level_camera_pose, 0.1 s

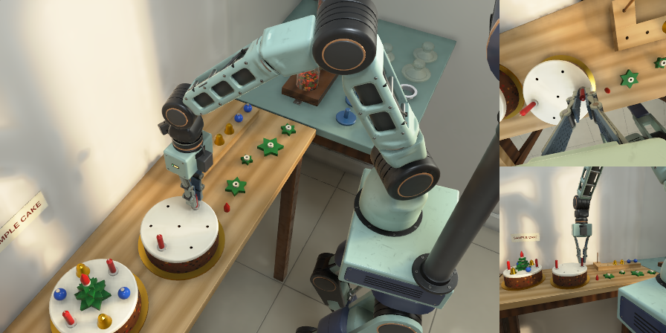R -124 910 699, -1 100 0, 52 1 86, 12. Camera 1018, 1 75 66, 100 -1 0
R469727425499600500552501586012

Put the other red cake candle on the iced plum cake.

R469727425499600500552501586024
